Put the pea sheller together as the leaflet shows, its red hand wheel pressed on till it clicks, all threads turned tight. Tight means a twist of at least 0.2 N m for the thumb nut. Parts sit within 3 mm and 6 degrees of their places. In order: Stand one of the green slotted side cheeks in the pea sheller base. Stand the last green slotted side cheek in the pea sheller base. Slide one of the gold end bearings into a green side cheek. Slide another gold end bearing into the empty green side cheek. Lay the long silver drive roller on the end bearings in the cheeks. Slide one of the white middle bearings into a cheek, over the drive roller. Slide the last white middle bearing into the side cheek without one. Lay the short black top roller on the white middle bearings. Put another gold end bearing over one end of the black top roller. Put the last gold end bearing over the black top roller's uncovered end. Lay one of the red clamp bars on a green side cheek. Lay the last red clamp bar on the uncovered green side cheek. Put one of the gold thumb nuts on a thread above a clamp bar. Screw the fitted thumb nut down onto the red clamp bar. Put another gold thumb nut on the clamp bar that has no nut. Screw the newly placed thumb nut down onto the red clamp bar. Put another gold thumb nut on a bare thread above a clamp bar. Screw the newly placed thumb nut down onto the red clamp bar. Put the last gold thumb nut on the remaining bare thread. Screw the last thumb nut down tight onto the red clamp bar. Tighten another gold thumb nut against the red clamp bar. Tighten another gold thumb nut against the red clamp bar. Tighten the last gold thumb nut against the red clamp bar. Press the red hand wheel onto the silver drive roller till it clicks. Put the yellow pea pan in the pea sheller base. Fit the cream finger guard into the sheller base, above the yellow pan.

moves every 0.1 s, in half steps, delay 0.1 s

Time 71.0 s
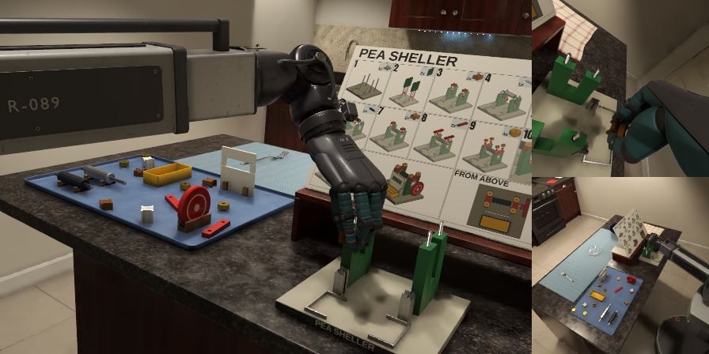C518 R535564402504600499559497419017t516532621i522564623m505565623r487576620l472582606e493517409

R524464578492470481500
R524496578494470480500
R521522569498472480500
R515536541499480486500
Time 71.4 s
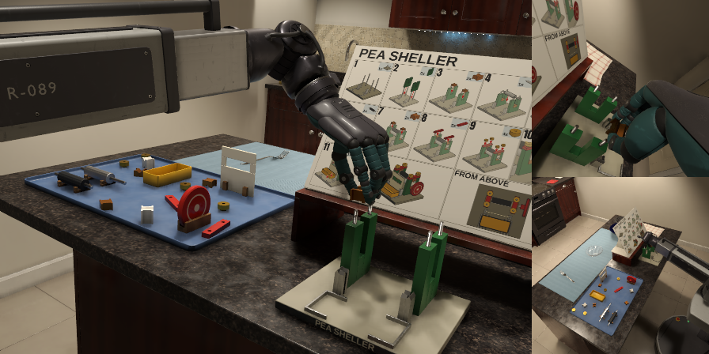C518 R540556416517599496572485433017t516532621i522564623m505565623r487576620l472582606e489514419

R505540518
R502528502502496498500
hold
hold
